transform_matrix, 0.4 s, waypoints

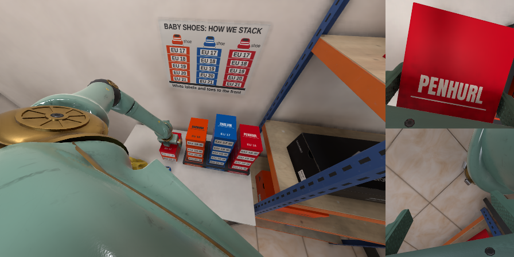R 26 -310 561, 0 0 -100, 1 100 0, 110. L 338 449 803, 19 10 -98, 50 -87 1, 110. Base. Head 41 50. Camera 86 50 1506, 48 42 -77, 65 -76 0
right matrix: -1.000 0.013 0.001 0.026 0.013 1.000 0.005 -0.310 -0.001 0.005 -1.000 0.561; gripper: 0.110
left matrix: 0.844 0.501 0.191 0.338 0.490 -0.866 0.103 0.449 0.217 0.007 -0.976 0.803; gripper: 0.110
base: 0.000 0.000 0.000
head: 0.714 0.880

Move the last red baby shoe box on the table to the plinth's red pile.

left matrix: 0.844 0.501 0.192 0.338 0.490 -0.866 0.104 0.449 0.218 0.006 -0.976 0.800; gripper: 0.101
